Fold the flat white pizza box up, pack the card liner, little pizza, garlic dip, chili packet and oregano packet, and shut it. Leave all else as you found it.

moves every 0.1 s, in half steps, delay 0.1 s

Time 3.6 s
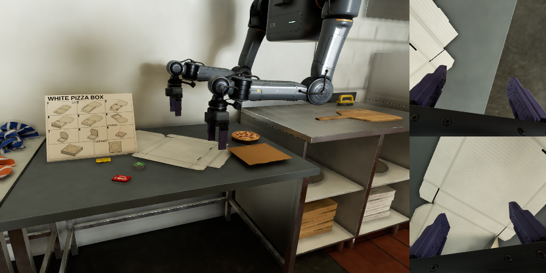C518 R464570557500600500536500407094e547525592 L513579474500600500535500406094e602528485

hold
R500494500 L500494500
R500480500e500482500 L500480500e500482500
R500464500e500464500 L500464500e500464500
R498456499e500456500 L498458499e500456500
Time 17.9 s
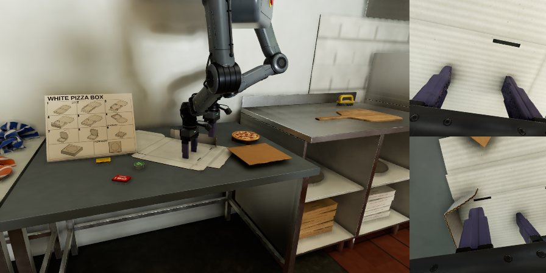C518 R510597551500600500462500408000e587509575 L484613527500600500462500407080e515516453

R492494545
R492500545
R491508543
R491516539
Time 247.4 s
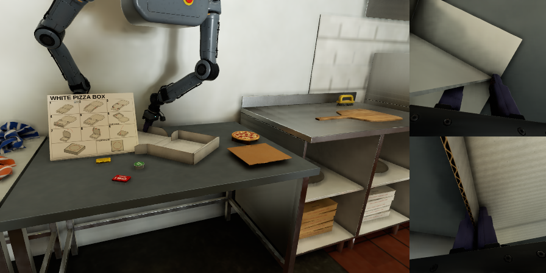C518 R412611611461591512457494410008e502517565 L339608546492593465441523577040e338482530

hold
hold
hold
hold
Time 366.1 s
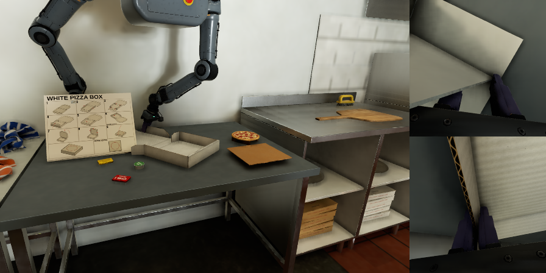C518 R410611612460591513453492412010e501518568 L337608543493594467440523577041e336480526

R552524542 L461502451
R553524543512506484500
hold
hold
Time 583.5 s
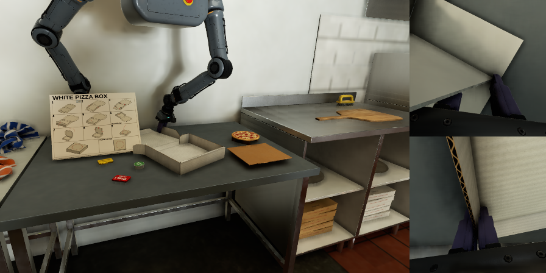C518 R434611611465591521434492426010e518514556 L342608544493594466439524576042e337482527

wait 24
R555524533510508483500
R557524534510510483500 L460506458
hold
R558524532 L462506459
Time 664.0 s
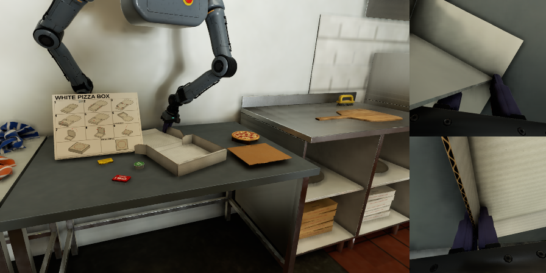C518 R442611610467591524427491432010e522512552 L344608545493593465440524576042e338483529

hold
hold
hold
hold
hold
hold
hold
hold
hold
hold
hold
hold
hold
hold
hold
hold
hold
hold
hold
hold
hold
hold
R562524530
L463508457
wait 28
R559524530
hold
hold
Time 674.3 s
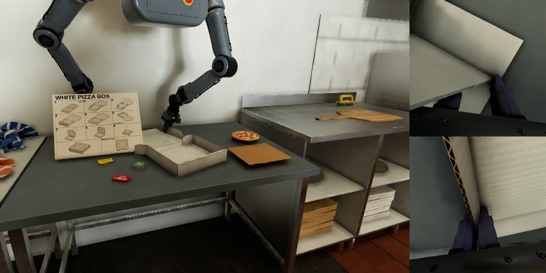C518 R443611610467591524427491432010e523512552 L345608545493593465440524576042e338483529

R563524531
R566524530
hold
hold
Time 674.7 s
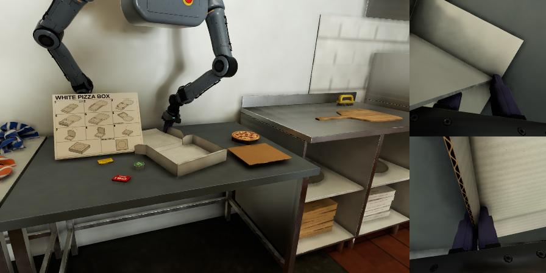C518 R443611610467591524427491432010e523512552 L345608545493593465440524576042e338483529

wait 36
R561524531
hold
hold
hold
hold
hold
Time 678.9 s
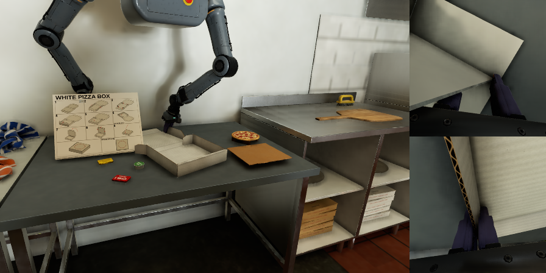C518 R443611610467591524427491432010e524511552 L345608545493593465440524576042e338483529

hold
hold
hold
hold
hold
hold
hold
hold
hold
hold
hold
hold
hold
hold
hold
hold
hold
hold
hold
hold
hold
R561524531
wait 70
R558524532508506482500
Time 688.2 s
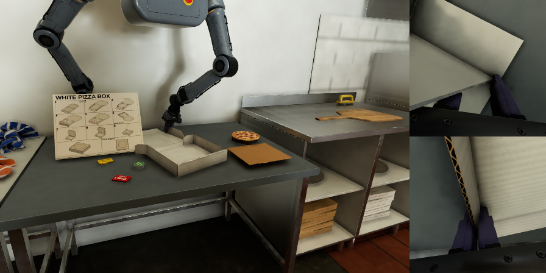C518 R444611610467591524427491432010e524511552 L345608545493593465439524576042e338483529

R559524530508508482500
R561524531 L461508460
hold
R561524531
R562524532
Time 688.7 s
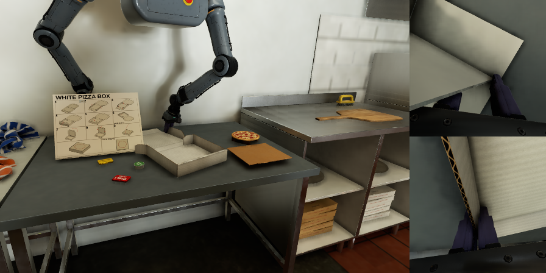C518 R444611610467591524426491434010e523511552 L345608545493593465440524576042e338483529

hold
hold
R565524532
L462508459
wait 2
R564524533510506480500
hold
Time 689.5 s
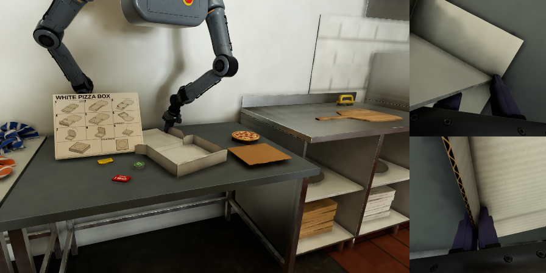C518 R444611610467591524426490434010e524511551 L345608545493593465440524576042e338483529

hold
hold
hold
hold
hold
hold
hold
hold
hold
hold
L462508459
hold
R562524532
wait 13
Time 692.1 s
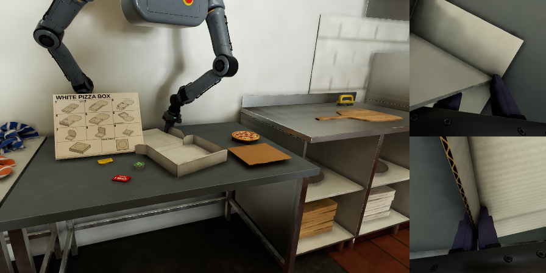C518 R445611610467591524425491434010e524511551 L345608545493593465440524576042e338483529

hold
hold
hold
hold
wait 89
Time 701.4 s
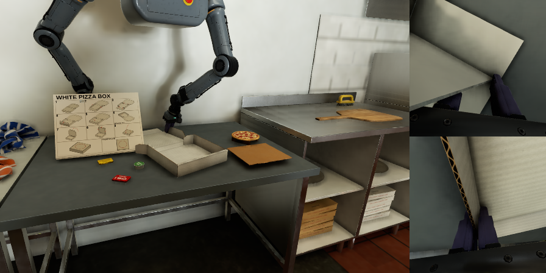C518 R445611610468591524425491434010e524511551 L345608545493593465439524576042e338483529

hold
hold
hold
hold
hold
hold
hold
hold
hold
hold
hold
hold
hold
hold
R559524530 L461508460
hold
R561524531
R562524530
hold
hold
R563522531
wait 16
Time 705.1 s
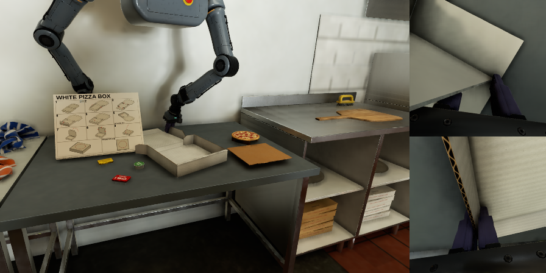C518 R445611610467591524425491434010e524511551 L345608546493593465440524576042e339483529

hold
hold
hold
hold
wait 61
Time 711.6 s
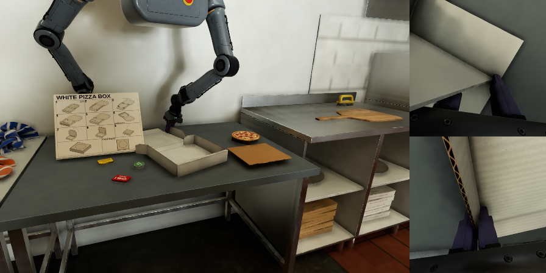C518 R446611610468591524425491434010e525511551 L346608546493593465439524576042e339483529

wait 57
R557524529
hold
hold
R560524529
hold
hold
R560524529
R562524530
hold
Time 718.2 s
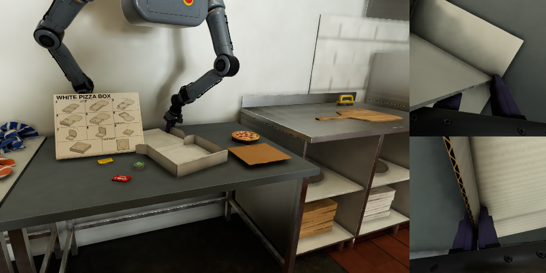C518 R446611610468591524425491434010e525511551 L346608546493593465439524576042e339483529

hold
hold
R559520530
hold
hold
hold
L457506458
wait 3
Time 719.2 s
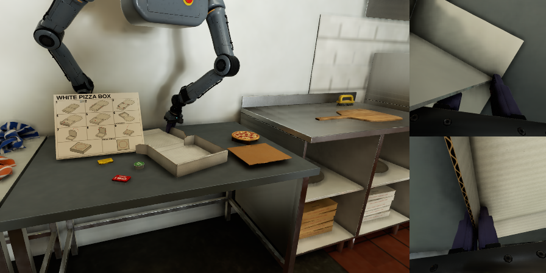C518 R447611610468591525425491434010e525511551 L346608546493594465439524576042e338483529

hold
hold
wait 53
R554520530 L455506459
Le499498502
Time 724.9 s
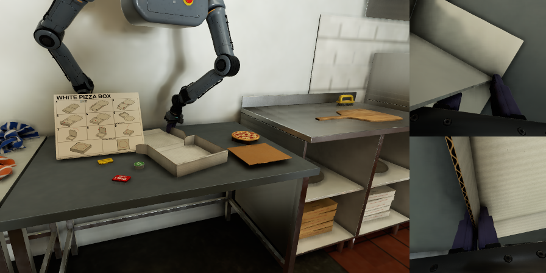C518 R447611610468591525425491434010e525511551 L346608546494593465439524576042e339483529

hold
hold
hold
hold
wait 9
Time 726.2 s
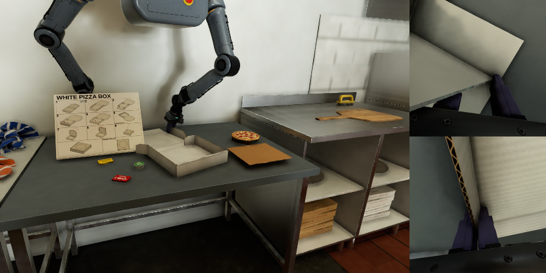C518 R447611610468591525425491434010e525511551 L346608546494593465439524576042e338482530

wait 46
R552520531
hold
hold
hold
hold
hold
hold
hold
hold
hold
hold
R553520529508506482500
R554520530508510482500
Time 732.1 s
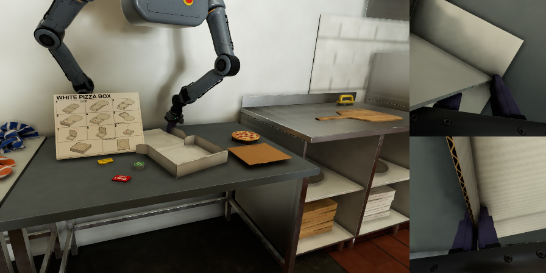C518 R448611610468592525425492434010e525510551 L346608546494593465439524576042e338482530

hold
L456506460
R556520531
hold
R557520529
hold
R559520530
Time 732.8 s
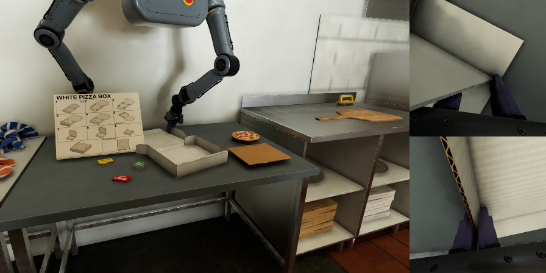C518 R448611610469592525423492437010e525510550 L346608546494593465439524576042e338482530

hold
hold
R560522529
R562522530
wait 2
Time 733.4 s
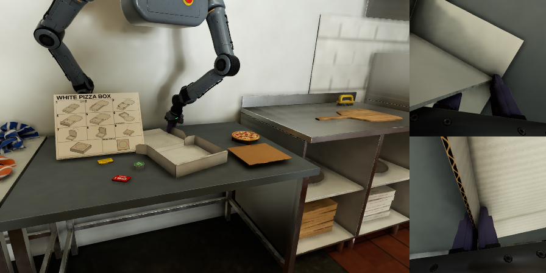C518 R448611610468591525423491437010e525510550 L346608546494594465440524576042e338482530

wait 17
L456506457
hold
hold
hold
hold
hold
hold
hold
hold
hold
hold
hold
hold
hold
hold
L456506457
hold
hold
hold
hold
hold
hold
hold
hold
hold
hold
hold
hold
hold
hold
hold
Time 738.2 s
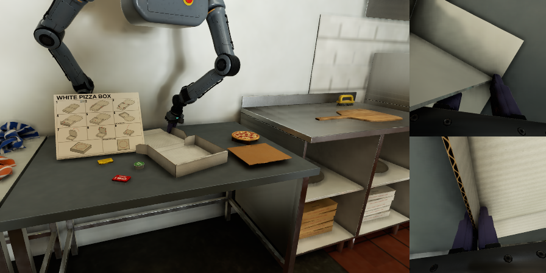C518 R449611610469591525423491437010e526510550 L346608546494594465439524576042e338482529

hold
hold
hold
hold
hold
hold
hold
hold
hold
hold
hold
hold
hold
hold
hold
hold
hold
hold
hold
hold
hold
R556520531
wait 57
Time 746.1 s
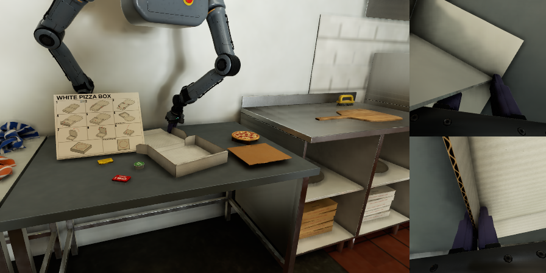C518 R449611610469592526423492437010e526510550 L346608546494593465439524576042e338482530

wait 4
R554522530
hold
L456506460
R557520529
hold
L458506461
R557522529
R559522530
R560522529
hold
hold
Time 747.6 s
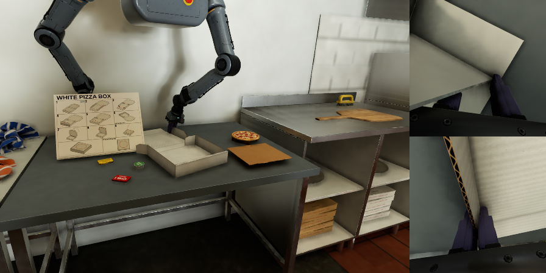C518 R449611610469591526423491437010e526510550 L346608546494593465439524576042e339482530

R562522530
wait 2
R563522528
R564522529
hold
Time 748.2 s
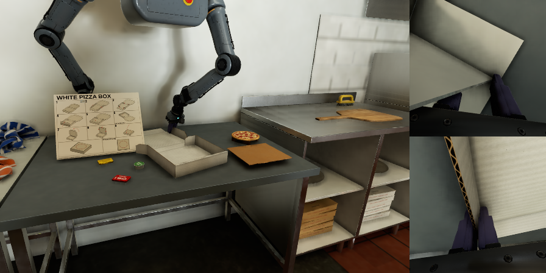C518 R449611610468591526423491437010e526510550 L346608546493594465440524576042e339482530

hold
hold
hold
hold
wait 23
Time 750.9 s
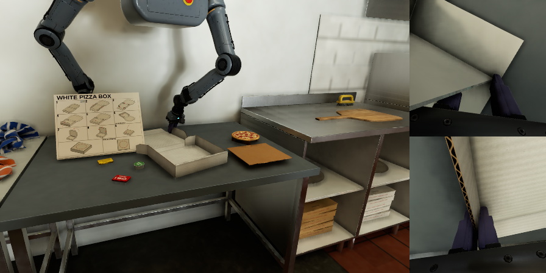C518 R450611610468591526423491437010e527510550 L346608546494594465439524576042e339482530

hold
hold
hold
hold
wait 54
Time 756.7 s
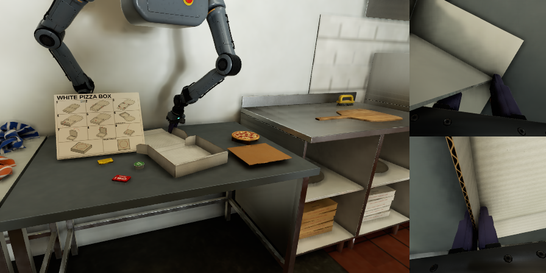C518 R450611610469591526423491437010e527510550 L346608546494593465439524576042e339482530

L455506459
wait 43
R555522528508506482500 L456506460
R557522529508510482500
L458506461
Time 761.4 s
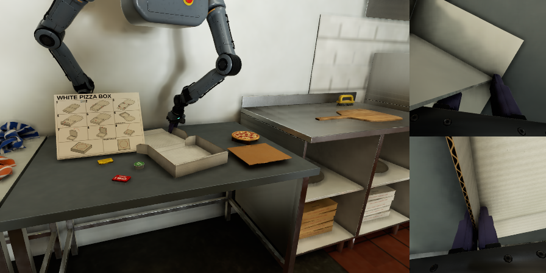C518 R451611610469592526423492437010e527510549 L346608546494593465439524576042e339482530

R557522529
L460506462
R560522529
hold
L460506462
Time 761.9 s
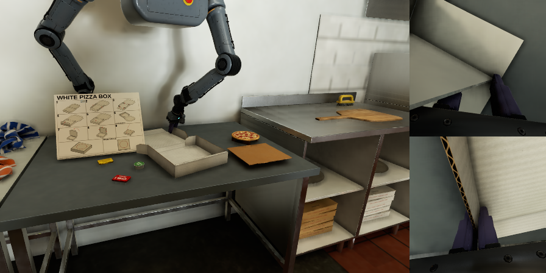C518 R451611610470592526421491439010e526509549 L346608546493593465439524576042e339482530

R562522530
R563522528
hold
R564522529
hold
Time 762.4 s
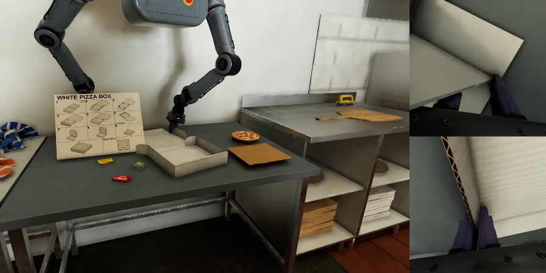C518 R451611610469591526421491439010e527509549 L346608546493594465439524576042e339482530

R564522529
hold
R566522530
hold
hold
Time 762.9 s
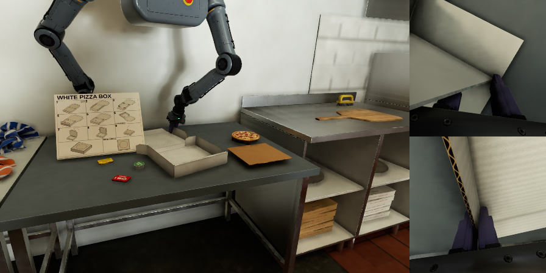C518 R451611610469591526422491439010e527509549 L346608546493594465440524576042e339482530

hold
R564522529
hold
hold
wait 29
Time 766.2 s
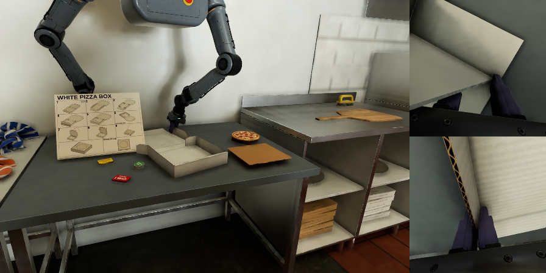C518 R452611610469591526421491439010e527509549 L347608546493594465440524576042e339482530

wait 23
R559522530
hold
hold
hold
hold
hold
hold
hold
hold
L456506460
hold
hold
hold
hold
hold
hold
hold
hold
hold
hold
hold
hold
hold
hold
hold
hold
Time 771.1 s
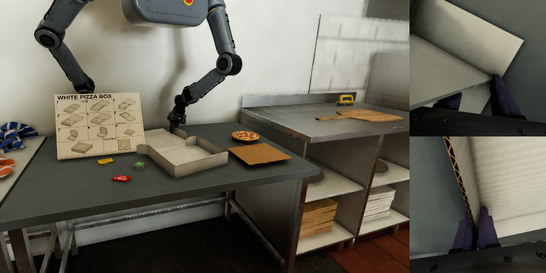C518 R452611610469591526421491439010e527509549 L347608546494593465439524576042e339482530

hold
hold
hold
hold
hold
R557522529
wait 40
R555522528508506482500
R557522529508508482500 L457506463
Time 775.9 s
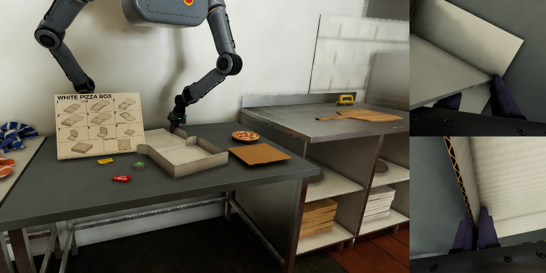C518 R453611610470592527421492439010e528509548 L347608546494593465439524576042e339482530

hold
R557520529
R560520529 L460506462
hold
R560522529 L461506463
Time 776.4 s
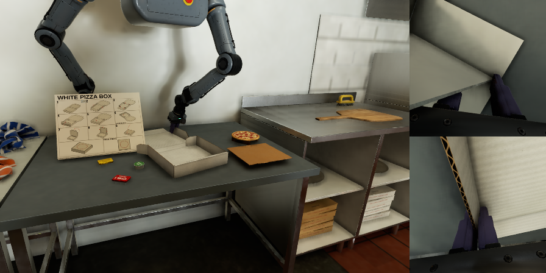C518 R453611610470591527420491440010e527509548 L347608546493593465439524576042e339482530

hold
R562522530
R563520528
hold
R564522529
hold
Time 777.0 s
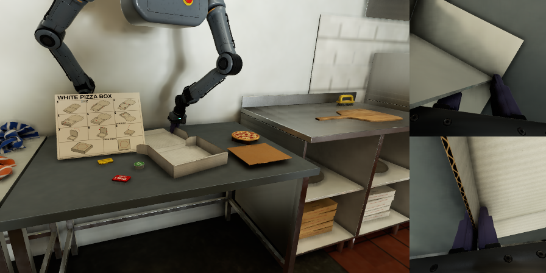C518 R453611610470591527420491440010e528509548 L347608546493593465440524576042e339482530

hold
R567522528
hold
hold
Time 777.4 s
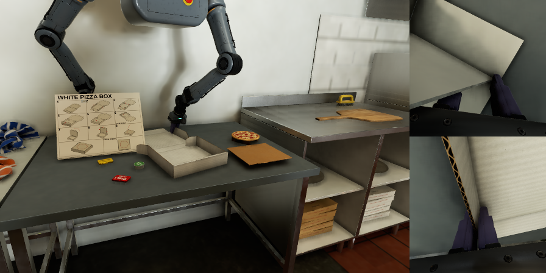C518 R453611610469591527420491440010e528509548 L347608546493594465440524576042e339482530

hold
hold
hold
hold
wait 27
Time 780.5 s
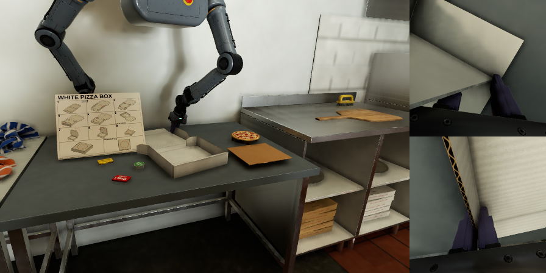C518 R454611610469591527420491440010e528508548 L347608546493594465439524576042e339482530

hold
hold
hold
hold
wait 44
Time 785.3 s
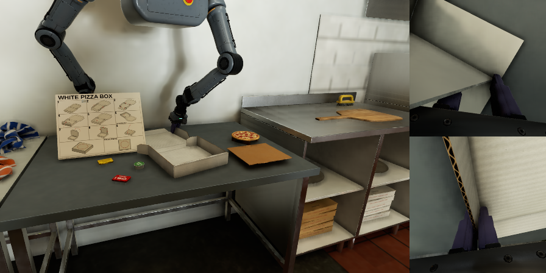C518 R454611610470591527420491440010e528508548 L347608546493593465439524576042e339482530

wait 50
R555522528
R558522528 L457506463
hold
L459506464
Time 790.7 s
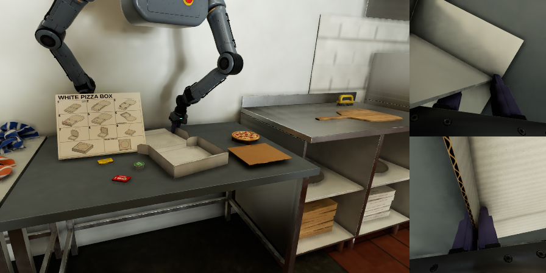C518 R455611610470591527420491440010e529508548 L347608546493593465439524576042e339483530

R560520529
hold
L460506465
R563522528
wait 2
R564520529
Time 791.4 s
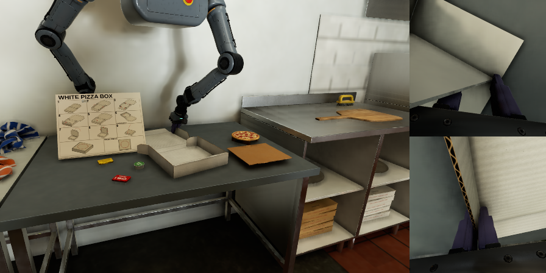C518 R455611610470591527420491440010e529508548 L347608546493593465439524576042e339483530

hold
hold
R566522530
R567522528
hold
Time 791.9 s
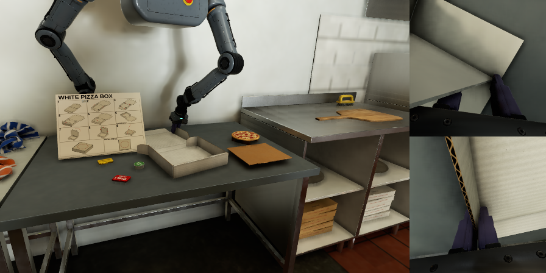C518 R455611610469591527420491440010e529508548 L347608547493593465440524576042e339483530

hold
R566520530
hold
hold
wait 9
